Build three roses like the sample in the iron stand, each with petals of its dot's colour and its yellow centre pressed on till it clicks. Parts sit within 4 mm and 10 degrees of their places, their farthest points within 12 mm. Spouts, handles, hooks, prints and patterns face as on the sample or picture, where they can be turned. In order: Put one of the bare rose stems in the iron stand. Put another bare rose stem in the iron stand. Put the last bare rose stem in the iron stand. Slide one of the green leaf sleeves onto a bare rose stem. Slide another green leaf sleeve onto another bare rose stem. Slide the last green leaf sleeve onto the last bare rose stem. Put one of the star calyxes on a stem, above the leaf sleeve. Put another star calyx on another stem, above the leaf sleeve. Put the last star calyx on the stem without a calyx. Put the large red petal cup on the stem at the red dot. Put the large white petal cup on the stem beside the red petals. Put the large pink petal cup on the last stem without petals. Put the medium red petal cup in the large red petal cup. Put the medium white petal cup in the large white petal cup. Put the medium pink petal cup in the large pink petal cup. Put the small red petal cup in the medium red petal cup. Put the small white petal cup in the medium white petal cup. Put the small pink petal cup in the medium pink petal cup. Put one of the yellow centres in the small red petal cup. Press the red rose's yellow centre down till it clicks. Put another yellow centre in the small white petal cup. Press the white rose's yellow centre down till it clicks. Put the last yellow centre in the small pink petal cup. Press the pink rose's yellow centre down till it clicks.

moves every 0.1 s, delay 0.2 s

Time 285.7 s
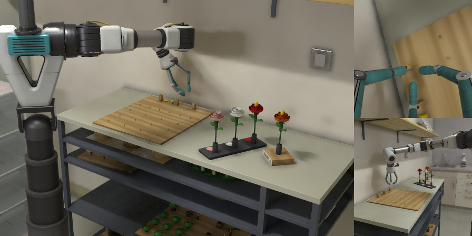C523 R510705825551586495414550497025t500481700i516509700m484510700e502619747

R457517551503512491500
R461517546503510492500
R467516538503509494500
R475516527502506496500
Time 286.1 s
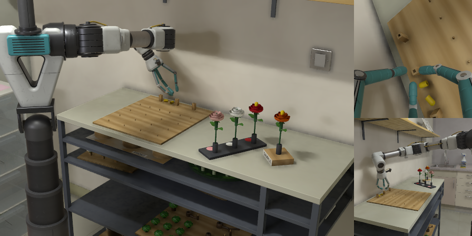C523 R495712844558580489420559511025t500481700i516509700m484510700e481626768

R485514516
R492511507
R497506502
hold
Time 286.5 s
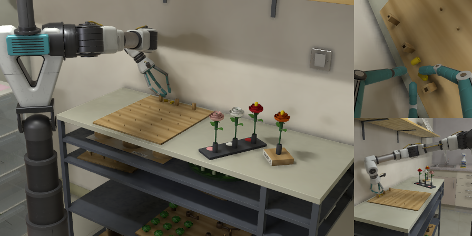C523 R490717850560579487422561515025t500481700i516509700m484510700e467630776

hold
hold
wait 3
R500497497
hold
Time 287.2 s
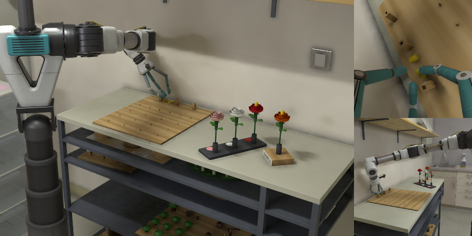C523 R489718851560579488422561515025t500481700i516509700m484510700e467630776

R500497497
hold
R499498498
hold
